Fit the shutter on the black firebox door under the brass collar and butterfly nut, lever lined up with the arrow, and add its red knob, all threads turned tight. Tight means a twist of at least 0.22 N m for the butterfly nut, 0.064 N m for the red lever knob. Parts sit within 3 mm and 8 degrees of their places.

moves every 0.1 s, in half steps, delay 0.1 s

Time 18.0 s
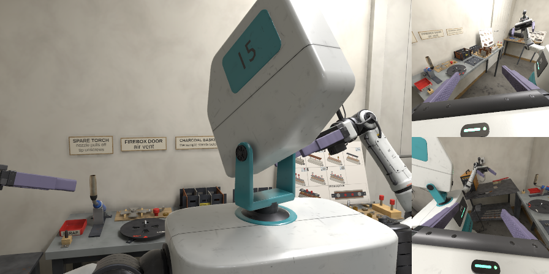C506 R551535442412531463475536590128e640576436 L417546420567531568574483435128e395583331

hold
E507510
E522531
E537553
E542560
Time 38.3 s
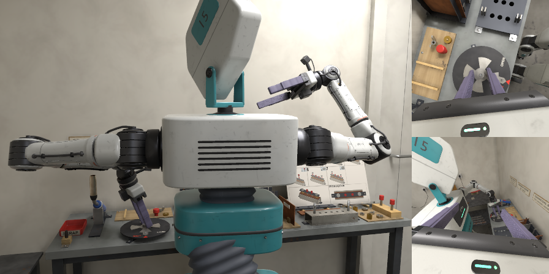C506 R549496518408531477489536593128e637537498 L444614526529594520556500417038e377535457

L501466503
L508460520499498502500
L519464547499496502500
L527478574498494499500
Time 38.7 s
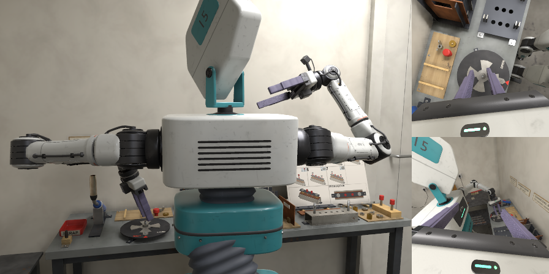C506 R549496517408531477489536593128e637537498 L445607530528594520557500418038e377534458

L533490593500494500500
L535498597500494500500
L535500597500494500497e542504584
L532500585502494501500e542502573
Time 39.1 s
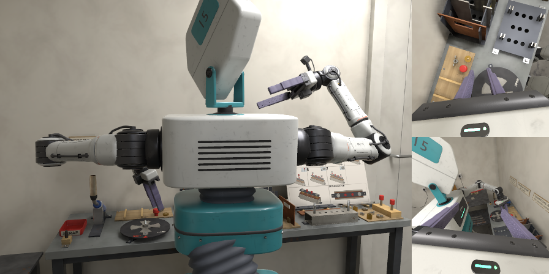C506 R549496518408531477489536593128e637537498 L452605549528594520560499420038e384536476

L526500571e538502558
L517504553502496501500
L511506537
L506508519
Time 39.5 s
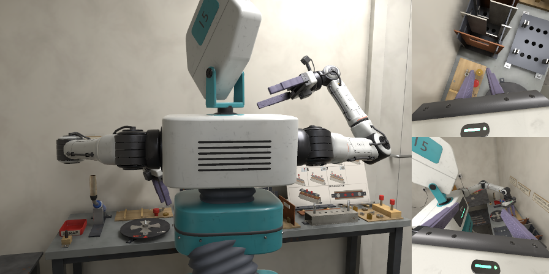C506 R549496518408531477489536593128e637537499 L458605564527594521563500422035e392536490

L501510506
hold
hold
hold
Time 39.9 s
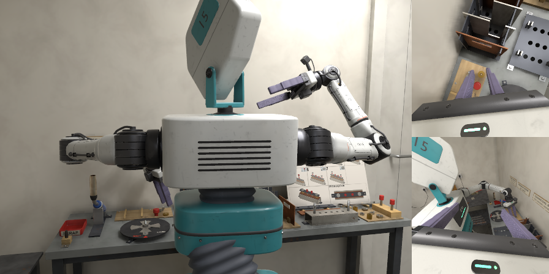C506 R549496518408531477489536593128e637537499 L458607565526594521563500422035e394537492

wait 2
L501518498
L501534498
L500540500
L499536502
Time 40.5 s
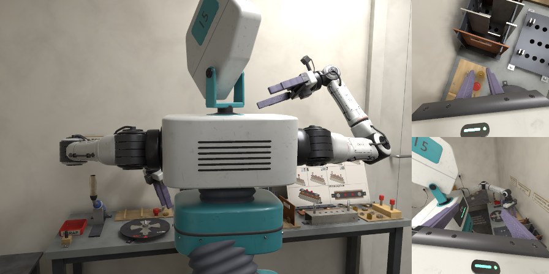C506 R549496518408531477489536593128e637537499 L458611565526594521563500422035e394539492

L502530501
L503520499
L500510500
hold
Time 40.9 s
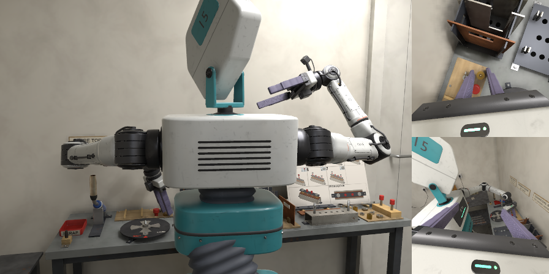C506 R549496518408531477489536593128e637537499 L458617565527594521563500422035e395542492

hold
L500500500500500500465
hold
hold
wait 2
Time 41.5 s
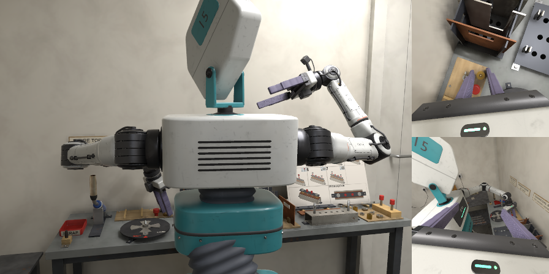C506 R549496518408531477489536593128e637537499 L458618565527594522563500422026e395542492

hold
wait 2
L500484500
L499466497500498500500
L495448487500490500500
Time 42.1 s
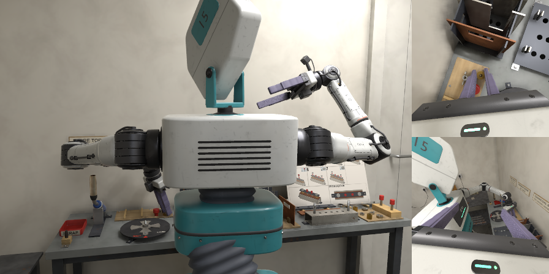C506 R549496518408531477489536593128e637537499 L458616565527594522563500422023e395541492

L487442469500482500500
L474454439500476500500
L465476410498474499500
L461492398498472499500
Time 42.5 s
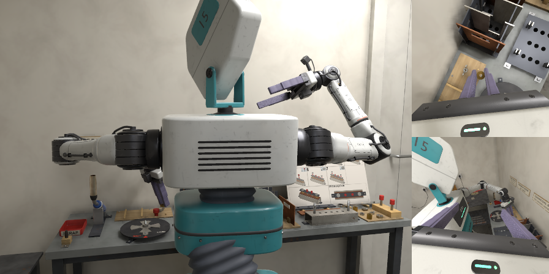C506 R550496518408531477489536593128e637537499 L455605558523594525572501431023e389537485

L461500398498472499500e457484410
L466504409498476499500
L471504422498480499500
L479510442497484501500
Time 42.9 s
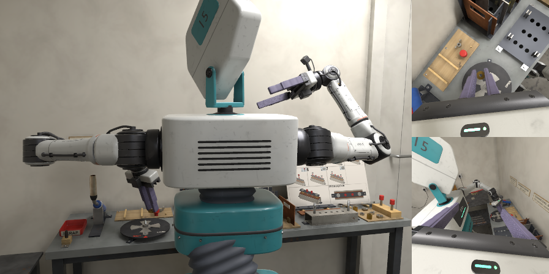C506 R549496518408531477489536593128e637537499 L447604536519594530585500447023e379534465

L486512464497488501500
L492514483
L499512494
hold
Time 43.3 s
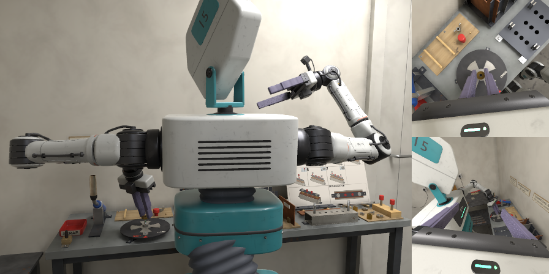C506 R549496518408531477489536593128e637537498 L443606527516594531589500455023e377533457

hold
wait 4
L500502500
L500506500502500501500
L500508500
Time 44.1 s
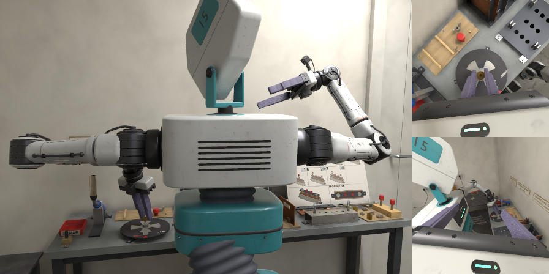C506 R549496518408531477489536593128e637537498 L443608527516594531589500455023e377534457

L500508500
L500508500
L500510500
L500510500
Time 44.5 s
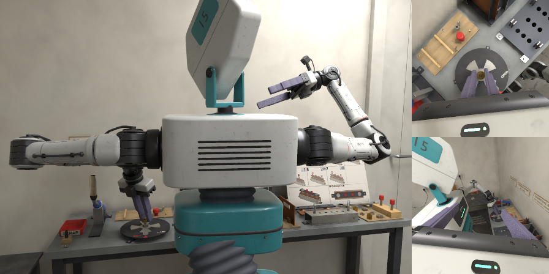C506 R549496518408531477489536593128e637537498 L443609527515594531589500455023e377534457

L500508500
L500508500
L500508500
L500508500
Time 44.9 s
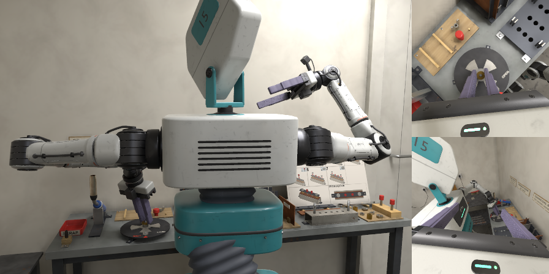C506 R549496518408531477489536593128e637537498 L443611527515594531589500455023e377535458

L500506500
hold
hold
L500500500
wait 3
L500500500500500500513
hold
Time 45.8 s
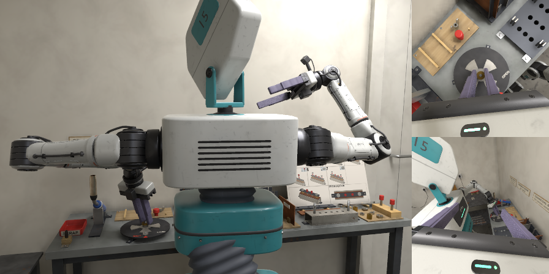C506 R549496518408531477489536593128e637537498 L443612527515594531589500455023e377535458

hold
hold
hold
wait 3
L500484500
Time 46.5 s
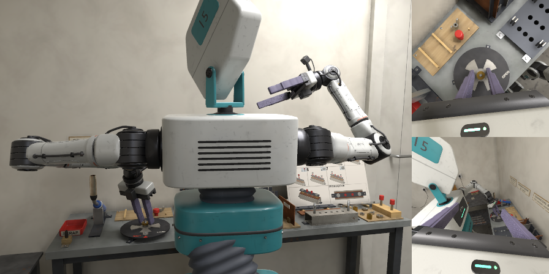C506 R549496518408531477489536593128e637537498 L443612527515594531589500455036e377535458

L501468503499504502503
L501468516500526510500
L505478532501552520505
L506490548500570524500
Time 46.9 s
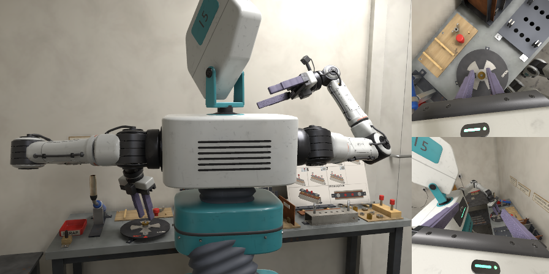C506 R549496517408531477489536593128e637537498 L444607529515594530585503447038e377534459

L508496556499580526500
L508500559499586526500e530494576
L507500561499588526505
L507502561499588523500
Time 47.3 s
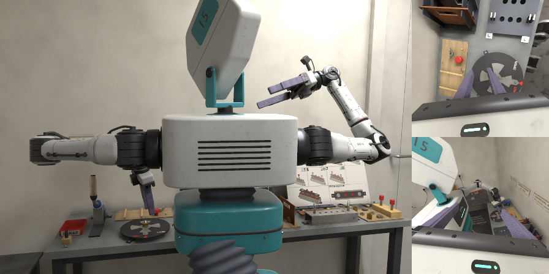C506 R549496518408531477489536593128e637537498 L445605540512597521539515409041e383534475

L507502561498588520503
L507502561496588519500
L507500561495590518503
L507500561494592515500
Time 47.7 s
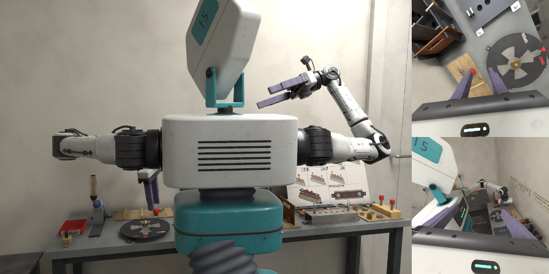C506 R549496518408531477489536593128e637537499 L447606554507599512472514405049e392533490

L507502561494590513500
L506502555495582511500
L505502549494574508500
L504504537495556507500
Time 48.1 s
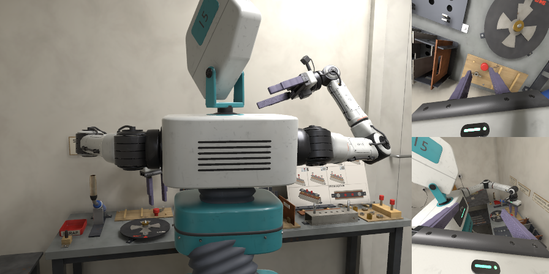C506 R549496518408531477489536593128e637537499 L448606567503600503418504443052e404533503

L503506524498538503503
L499508512499520502500
L499510504
hold
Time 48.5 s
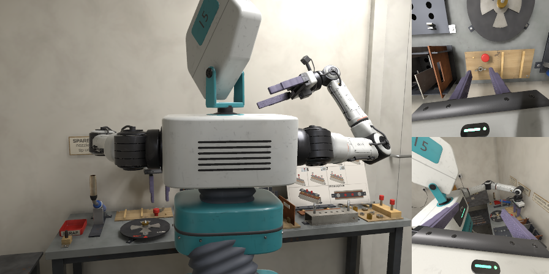C506 R549496518408531477489536593128e637537499 L449607572500600499404500472054e412533508

hold
hold
hold
hold
L500514500500498500500
